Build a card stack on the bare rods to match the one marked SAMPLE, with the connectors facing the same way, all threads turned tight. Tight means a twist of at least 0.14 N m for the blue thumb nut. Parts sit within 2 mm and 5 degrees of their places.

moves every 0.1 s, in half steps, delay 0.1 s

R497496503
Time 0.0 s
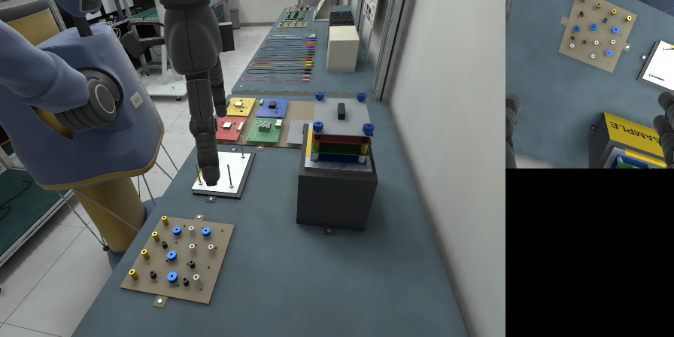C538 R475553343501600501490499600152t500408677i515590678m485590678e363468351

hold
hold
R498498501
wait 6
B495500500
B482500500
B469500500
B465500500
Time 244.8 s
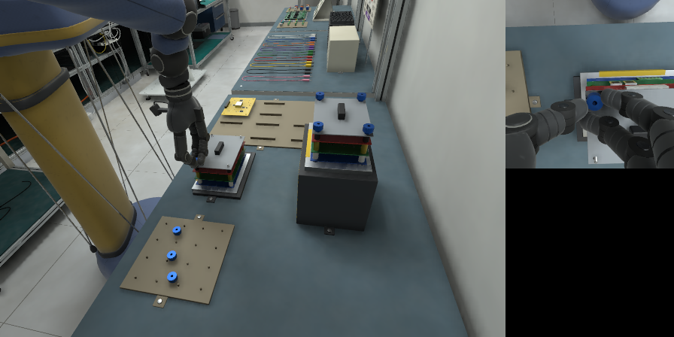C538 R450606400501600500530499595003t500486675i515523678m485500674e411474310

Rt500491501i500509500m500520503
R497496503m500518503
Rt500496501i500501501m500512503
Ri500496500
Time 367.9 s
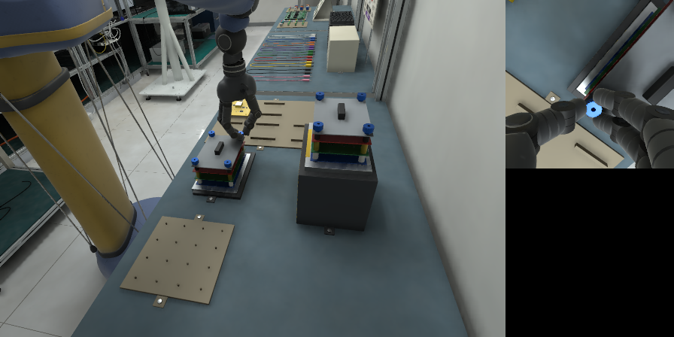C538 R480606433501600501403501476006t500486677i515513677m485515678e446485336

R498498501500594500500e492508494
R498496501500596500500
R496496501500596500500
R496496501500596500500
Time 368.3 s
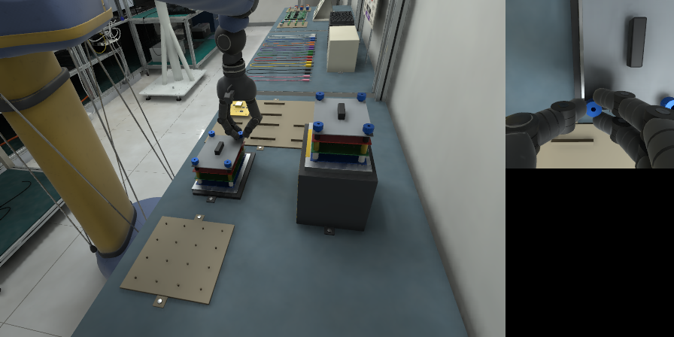C538 R480606432501600501411501545005t500486677i515513677m485515678e445487335

R496496501500594500500e495504497
R496496501500594500500
R497496503500596500500
R497496503500594500500
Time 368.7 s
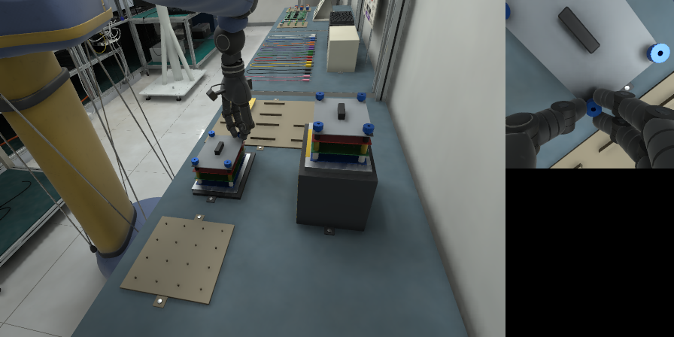C538 R479606432501600500463500593005t500486677i515513677m485515678e444489335

R497496503500594500500e496508499
R497496503500594500500
R497496505500594500500
R497496505500594500500e498504501
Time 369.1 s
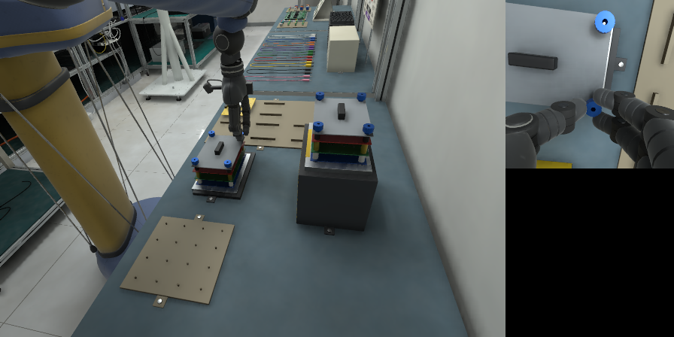C538 R479606432501600500533500594005t500485677i515513677m485514678e443491335

R497496505500594500500
R497496505499596498500
R499496504499594498500
R499496504500594500500t500505498i500497499m500497499
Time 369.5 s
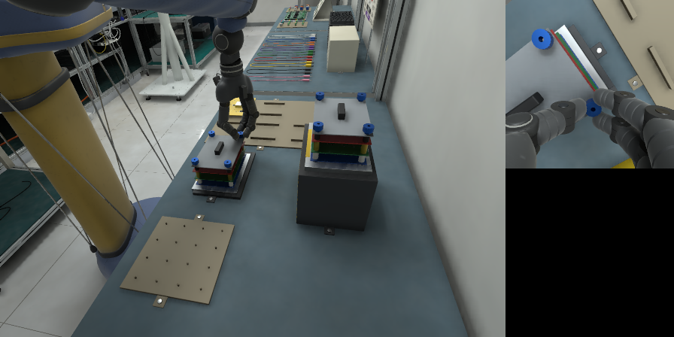C538 R478606433501600499587500549005t500485677i515513677m485514678e443493336

R499496504500594500500t500501500i500499500m500499500e494506496
R499496504500592500500t500499500i500501500m500501500
R499496504500564500500t500498500i500503500m500503500
R499498503499524498500t500497500i500504500m500504500
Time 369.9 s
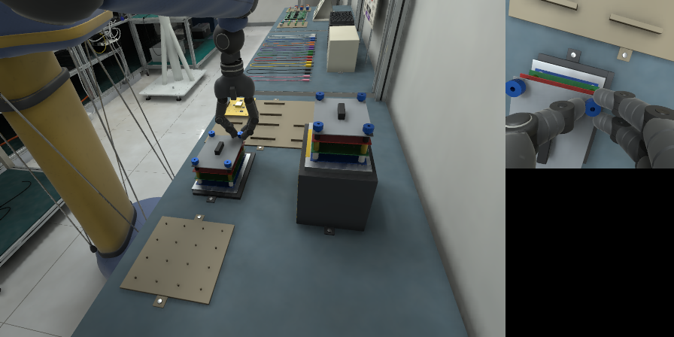C538 R478606433500600500599500489009t500483677i515514678m485516678e443495336

R499498503i500504500
Rt500498499i500502500m500501500
R497496503500496500500
R496496501500468500500
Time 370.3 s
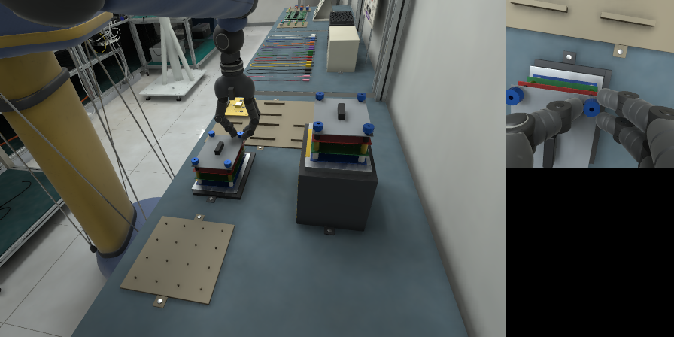C538 R478606433501600500599499488015t500481677i515517678m485518678e443495336

R497496499500430500500e498488494
R499496498500410500500i500501500
R500494500500404500500
R497494499500406500500e499488496
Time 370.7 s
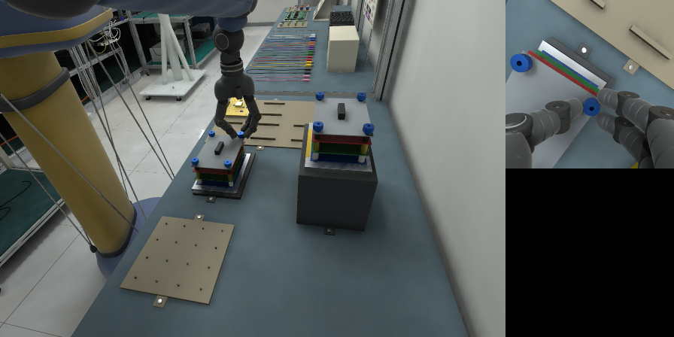C538 R479605433501600500588499547015t500480676i515518678m485518678e443493335

R500496500500406500500
R500496500500404500500
R500496500498404501500
R501496502499404498500e502486499
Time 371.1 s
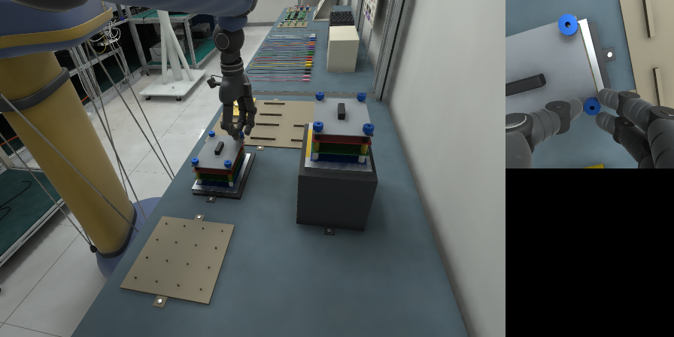C538 R479605432501600500535500594015t500480676i515518678m485518678e443491335

R501498502500406500500
R501498502500406500500
R501498502500406500500
R501496502500404500500
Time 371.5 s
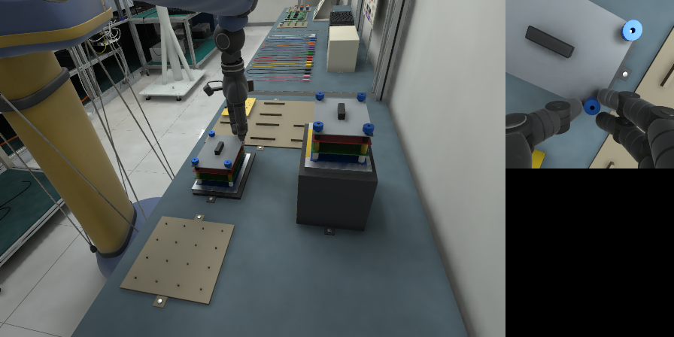C538 R480605432501600500465500594015t500480676i515518678m485518678e444489335

R499496504499404498500e502488499
R499498504499406498500
R501496504500406500500
R499498504498406501500
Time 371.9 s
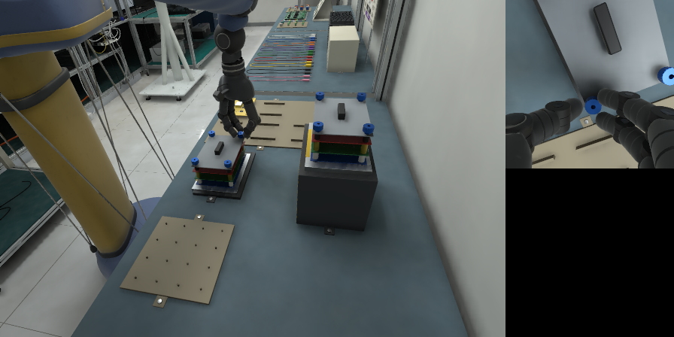C538 R480605433501600501412501547015t500480676i515518678m485518678e445487336

R499496504500406500500e505488503
R497496505500406500500
R497496505499406498500
R497498505499406498500
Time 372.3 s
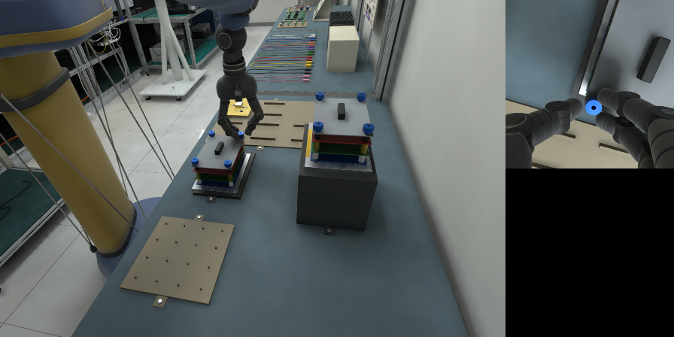C538 R480605433501600501402501478015t500480676i515518678m485518678e446485336

R497498503500404500500e502490499
R495498504500404500500
R495496504500406500500
R495496504500406500500e503490501
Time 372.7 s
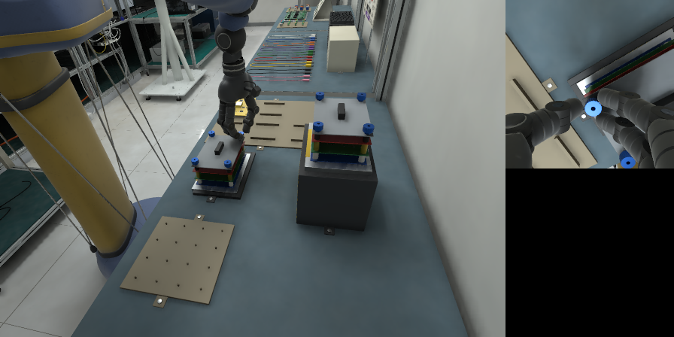C538 R480605434501600501441501419015t500480676i515518678m485518678e447483337

R495496504500406500500
R495498504500404500500
R497498503500404500500e503492501
R496498501500404500500
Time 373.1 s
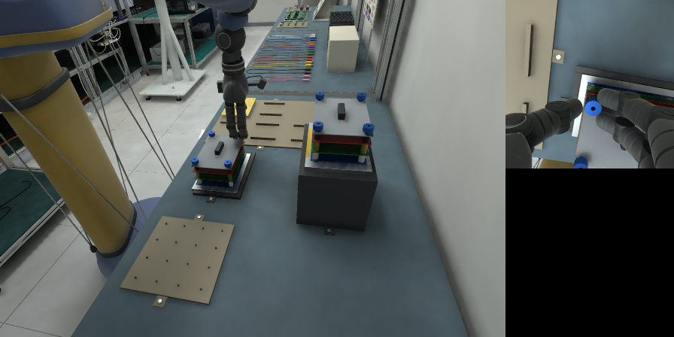C538 R479605434500600501510501400015t500480676i515518678m485518678e449481338

R494498500500408500500t500502500i500499500m500497500
R494498500500406500500t500505500i500496500m500495500e502488499
R496498499500404500500m500495500
R496498501500422500500t500505500i500496500m500495500
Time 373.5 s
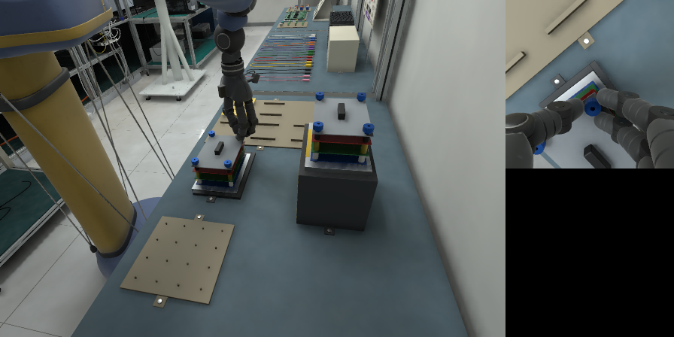C538 R479605434500600500573500431009t500483677i515516678m485515678e450479338

R496498501500458500500t500499500i500496500m500501500
Rt500501499i500499500m500498499
Rt500504498i500498499m500496498
Rt500507497i500497498m500495498
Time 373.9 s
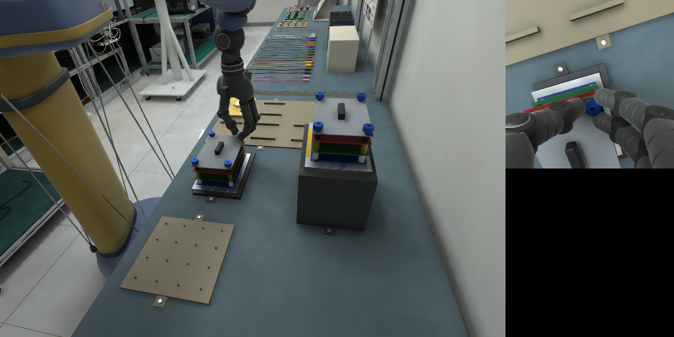C538 R478605433500600500584500446008t500484676i515515678m485514678e450478338

R499498503499516498500t500506498
R499498504499552498500
R499498504500582500500e495508497
R501498504500594500500t500506498i500497499m500494498
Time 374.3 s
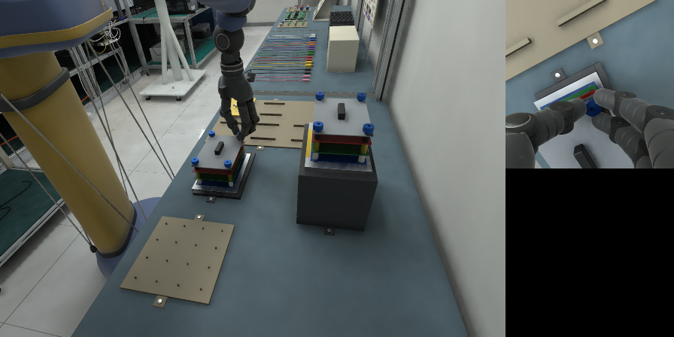C538 R479606434500600500560500420006t500485676i515514677m485514678e449479338

R501498504500594500500t500507498i500496499
R501498502500594500500
R501498502500594500500m500493498e492510494
R501498502500594500500
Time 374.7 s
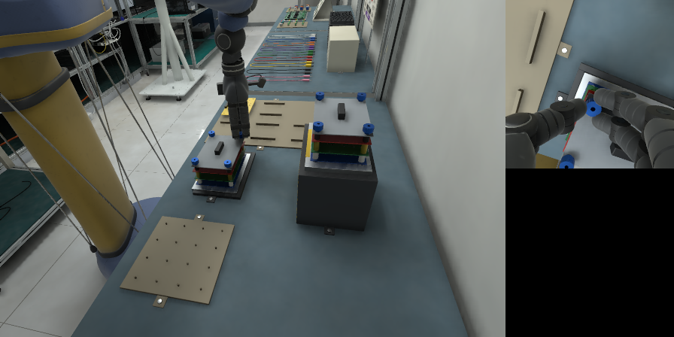C538 R479606434500600501493501400006t500485676i515514677m485513678e448482338

R503498501500594500500t500507497
R500498500500596500500e492508494
R500498500499596498500
R500498500499594498500
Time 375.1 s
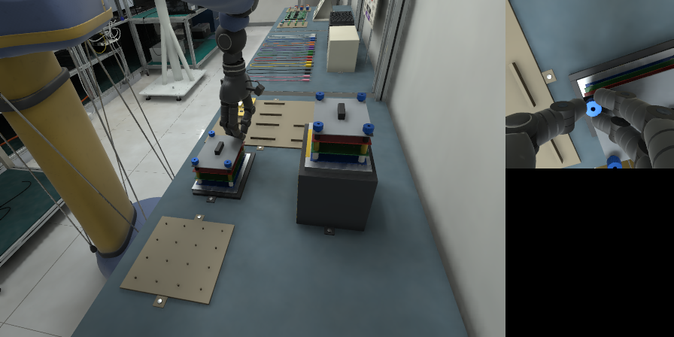C538 R480606434501600501429501430006t500485676i515514677m485513678e447484337

R500498500500594500500
R499498498500594500500e492506494
R497498499500594500500
R498498501500594500500
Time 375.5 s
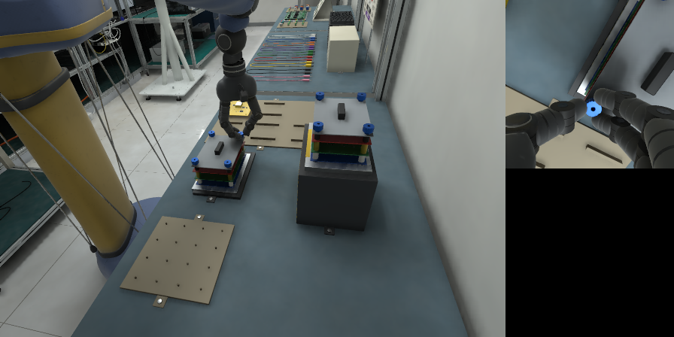C538 R480606433501600501400501493006t500485676i515514678m485513678e446486336

R497498499500596500500
R497498499500596500500e492508496
R496498501500596500500
R496498501500594500500
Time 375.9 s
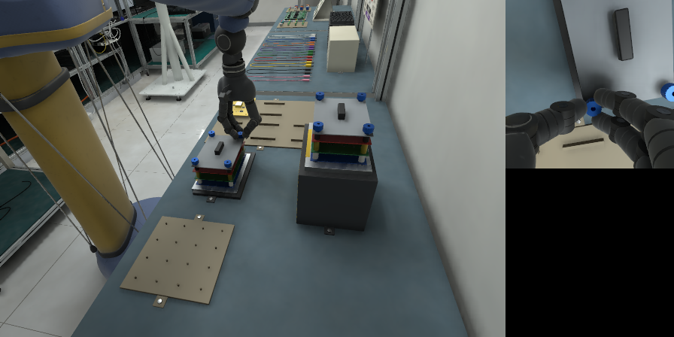C538 R480606432501600501421501561006t500485676i515514678m485513678e444488335

R496498501500594500500e495506497
R496498501500594500500
R496498501500594500500
R496498501500594500500
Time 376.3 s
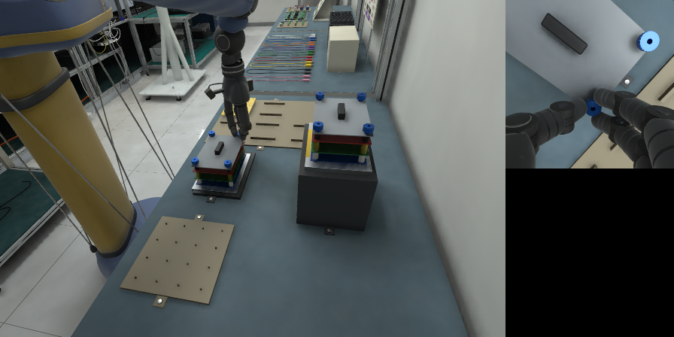C538 R479606432501600500480500598005t500485676i515514678m485513678e443490335

R495498504500596500500e496508499
R495498504500596500500
R497498503500596500500
R497498503500596500500
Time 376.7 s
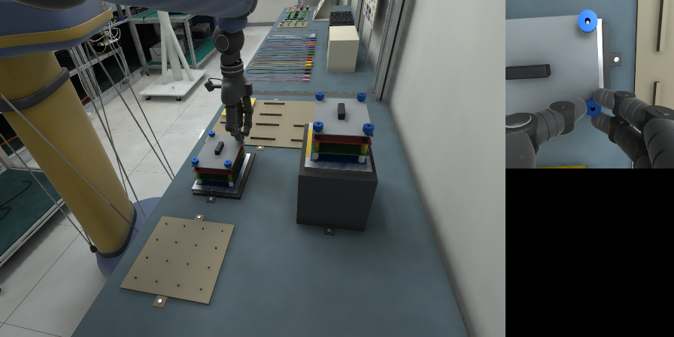C538 R479606432501600500549499587006t500485676i515514677m485513678e443492335

R497498505500596500500e498504501
R497498505500594500500
R497498505500594500500t500504498i500498499m500497498
R497498505500594500500t500501500i500499500m500499500
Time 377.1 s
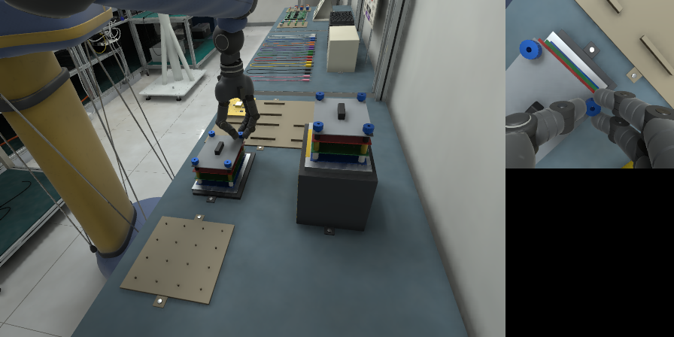C538 R478606433501600500595499533006t500485676i515513677m485513678e442493335

R497498505500592500500t500499500i500502500m500501500
R499496504500562500500t500498500i500503500m500503500
R499498503500524500500t500497500i500504500m500504500
hold
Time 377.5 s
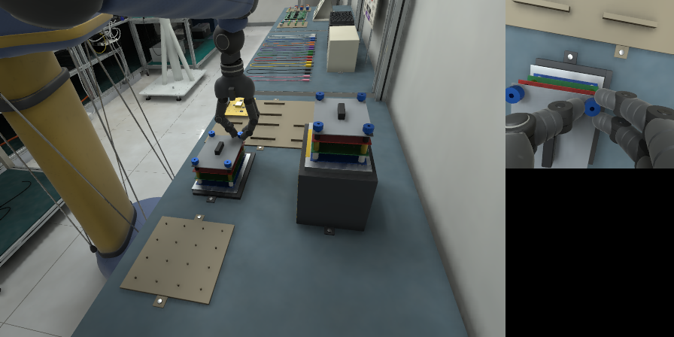C538 R478606433500600500599500487011t500482677i515516677m485516678e442495335

Ri500501500
R497496503499498498500i500501500m500502500e499494498
R498496501499468498500e502488499
R497496499498430501500
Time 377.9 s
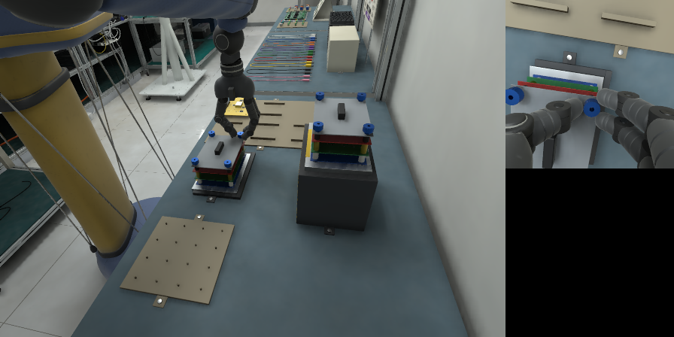C538 R479606433501600500600499497014t500481677i515518678m485518678e443494336

R497496499498410501500
R498494501500406500500
R497494499500404500500
R499496498500404500500e501484497
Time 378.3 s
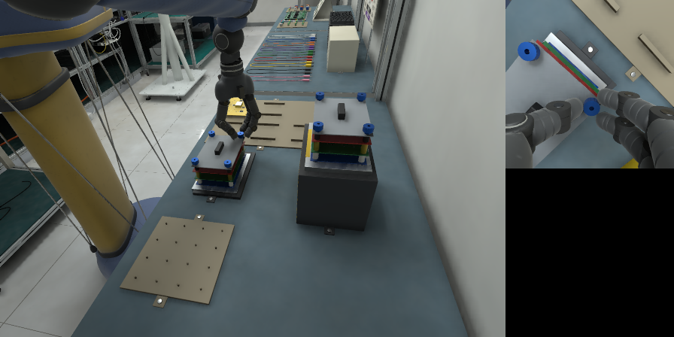C538 R478605433501600500579499562015t500481677i515518678m485519678e443493335

R500496500500404500500
R501496502500406500500
R501498502498404501500
R501498502498406501500
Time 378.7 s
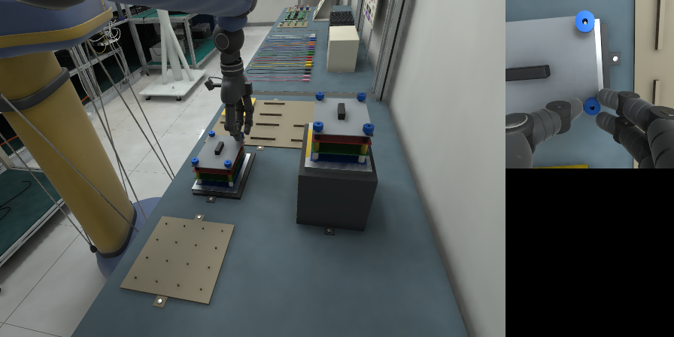C538 R479605432501600500518500598015t500481677i515518678m485519678e444491335

R501498502500406500500e499490496
R501496502500406500500
R501496502500406500500
R499498503500404500500e502490499
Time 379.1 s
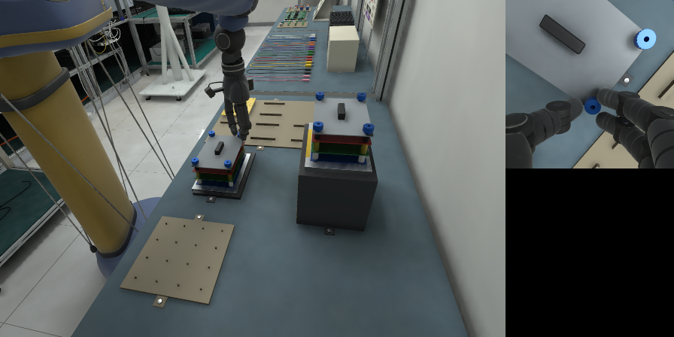C538 R480605432501600500449500586015t500481677i515518678m485519678e444489336

R501498504499404498500
R502496506499406498500
R497496505500406500500
R497496503500408500500i500500501e502486499
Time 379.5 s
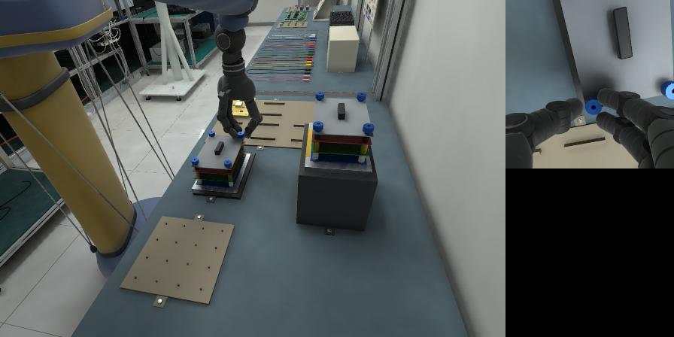C538 R480605433501600501405501531015t500481677i515518678m485519678e445487336

R497498503500406500500
R499496504500404500500
R497498505500406500500
R497498505500404500500
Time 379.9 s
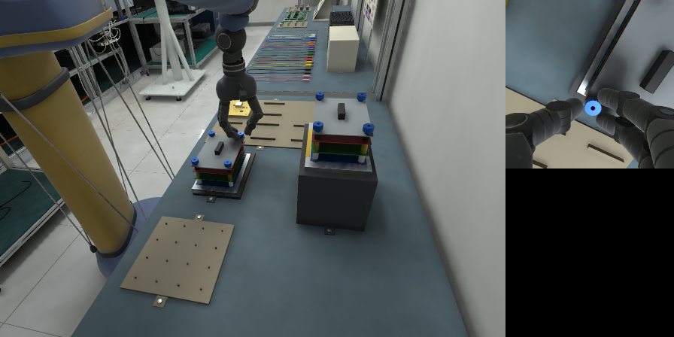C538 R480605433501600501408501461015t500481677i515518679m485519678e446485336

R497498505500404500500e504488501
R495496504499406498500
R495496504499406498500
R495498504500406500500
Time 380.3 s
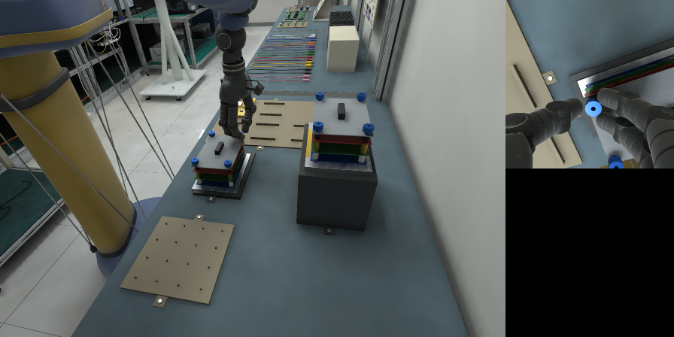C538 R480605434501600501456501410015t500481677i515518679m485519678e448483337

R495498504500406500500e505486503
R494496502500406500500
R496496501500406500500
R494500502500406500500t500503500i500496500m500497500
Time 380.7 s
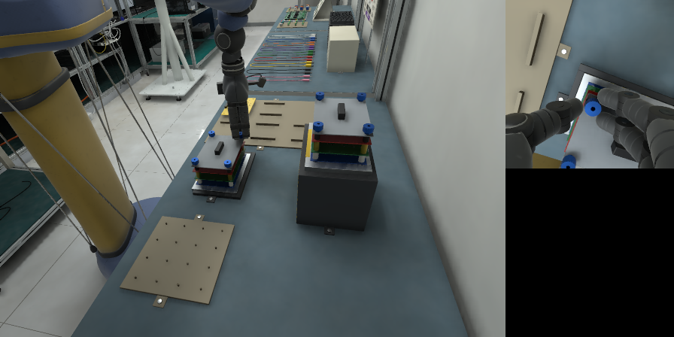C538 R479605434500600501526501403015t500481677i515518679m485519678e449480338

R494500502500404500500t500505500i500494500m500495500
R496498499500406500500t500505500i500494500m500495500e503488501
R496498499500420500500t500505500i500494500m500499500
R498498501500458500500t500502499i500497499m500499500
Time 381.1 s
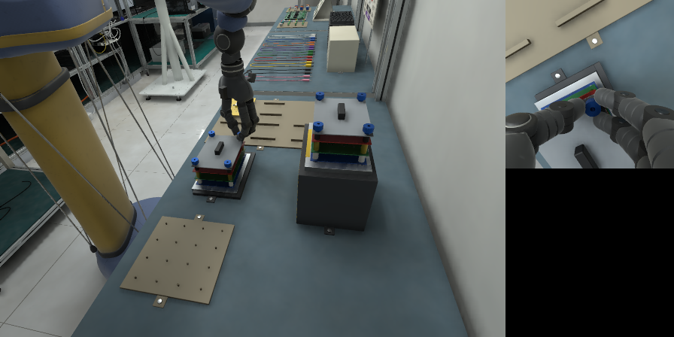C538 R478606434500600501581500441007t500484677i515514679m485515678e450478338

R498498501t500505497i500496497m500497498
Rt500508496i500494496m500494497
Ri500494497
R499496503500514500500
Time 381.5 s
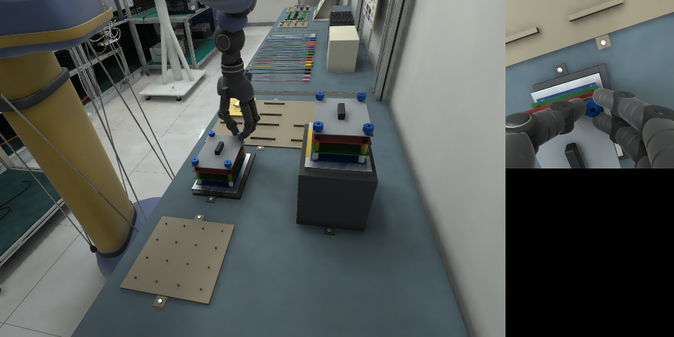C538 R479606434500600501584500446006t500485676i515513678m485514677e450479338

R499496503500550500500m500496499
R499496504499582498500
R499496504499594498500e495508497
R501496504500594500500
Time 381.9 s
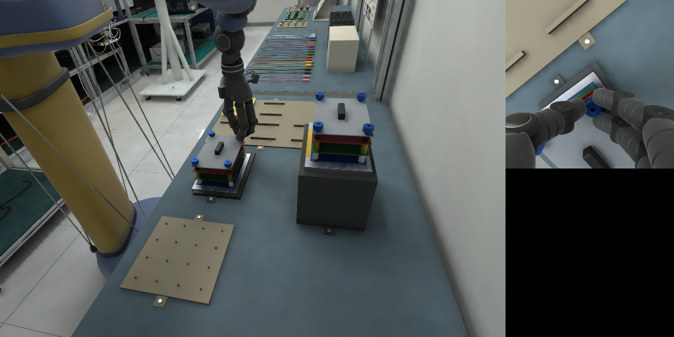C538 R479606434501600501545500411006t500485676i515513678m485515678e449480338

R501496502500594500500
R501496502500596500500
R501496502500594500500
R501496502500594500500e494504496
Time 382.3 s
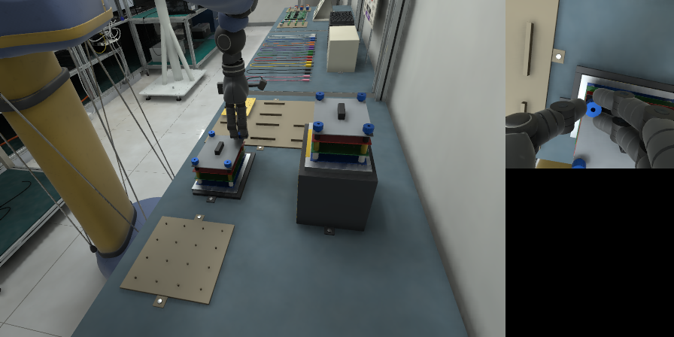C538 R479606434500600501476501403006t500485676i515513678m485515678e448483337

R501496502500594500500
R500496500500594500500m500494498
R498496501500596500500
R498496501500596500500
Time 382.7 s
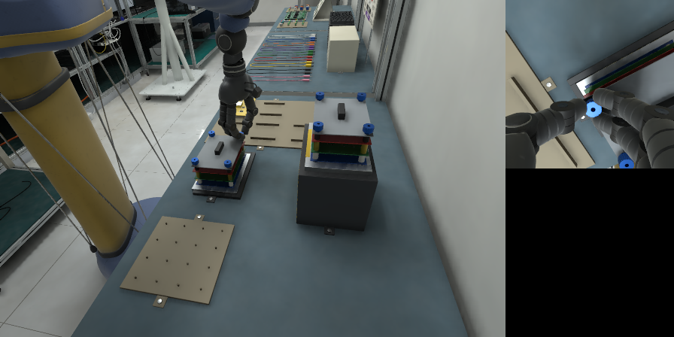C538 R480606434501600501418501443006t500485676i515513678m485515678e447485337

R498496501499594498500e492508494
R498496501499594498500
R498496501500594500500
R498496501500594500500e494504496
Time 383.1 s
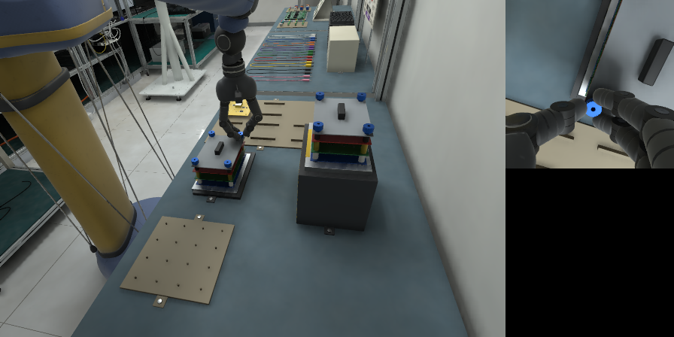C538 R480606433501600501401501511006t500485676i515513678m485514678e445487336

R498496501500594500500
R498496501500596500500
R496496501500596500500
R496496501500596500500
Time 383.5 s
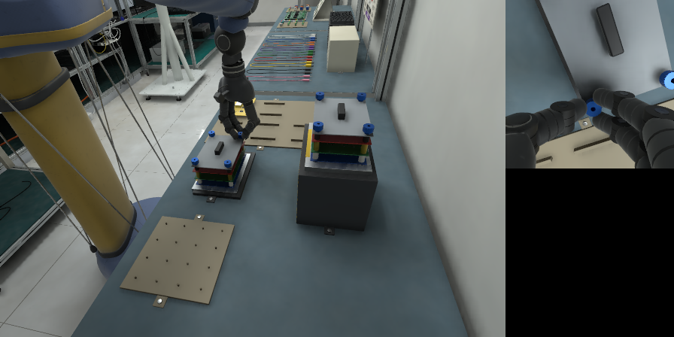C538 R480606432501600500433501574005t500485676i515513678m485514678e444489336

R496496501500594500500e494504496
R497496503500594500500
R497496503500596500500
R497496503500596500500
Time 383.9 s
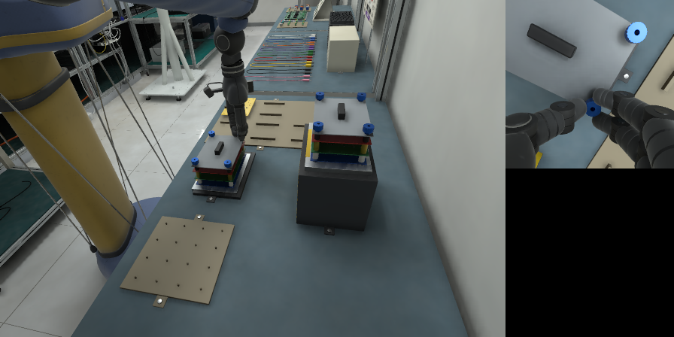C538 R479606432501600500498500600006t500485676i515513678m485514678e443491335

R497496503499594498500e495506497
R497496503499594498500
R497496505500596500500
R497496505500594500500
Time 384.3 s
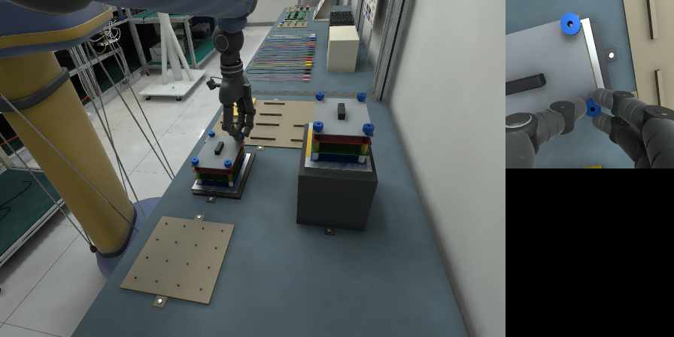C538 R478606432501600500564500577006t500485676i515512678m485514678e443493336

R499496504500594500500i500496499e495504497
R499496504500596500500t500505498i500498499m500497499
R499496504500596500500t500501500i500499500m500499500
R499496504499592498500t500499500i500501500m500501500
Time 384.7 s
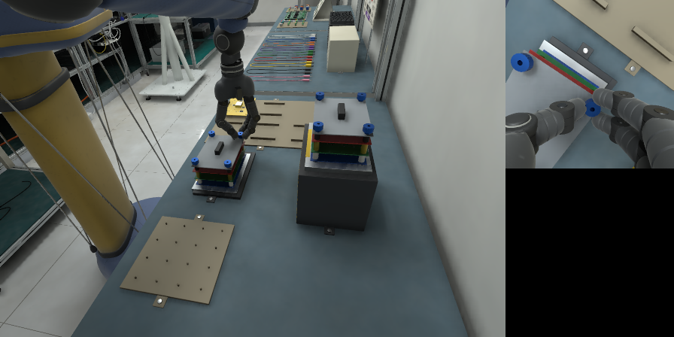C538 R478606433500600500599500515006t500484677i515513678m485514678e443495336

R499496503499562498500t500498500i500503500m500503500e497500497
R499496503500524500500t500497500i500504500m500504500
hold
Rt500499499
